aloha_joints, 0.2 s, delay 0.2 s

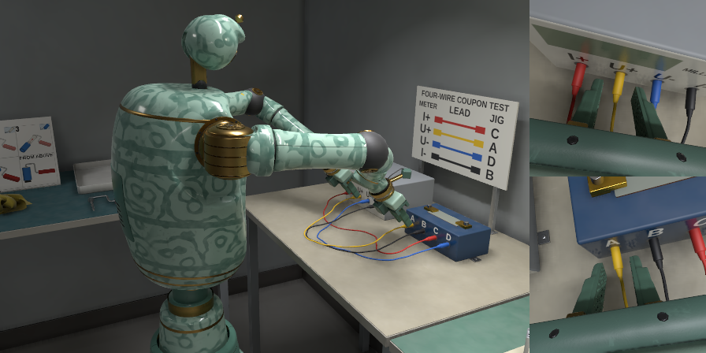R joints 93 10 -117 72 -143 59 68, 646 -56 913, 61 1 -79, 3 -100 1, 30. L joints 97 33 -123 85 -145 50 70, 639 225 911, 61 2 -79, 4 -100 0, 35. Torso joints 357. Base. Camera -219 -1172 1492, 34 89 -31, 93 -36 -2
[1.700, 0.577, -2.149, 1.489, -2.526, 0.866, 1.230, 0.32, 1.624, 0.174, -2.048, 1.256, -2.498, 1.032, 1.194, 0.27, 0.357, 0.000, 0.000, 0.000]

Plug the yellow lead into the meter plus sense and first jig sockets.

[1.908, 0.761, -2.210, 1.842, -2.578, 1.009, 1.237, 0.55, 1.826, 0.334, -2.083, 1.660, -2.539, 1.178, 1.291, 0.54, 0.358, 0.000, 0.000, 0.000]
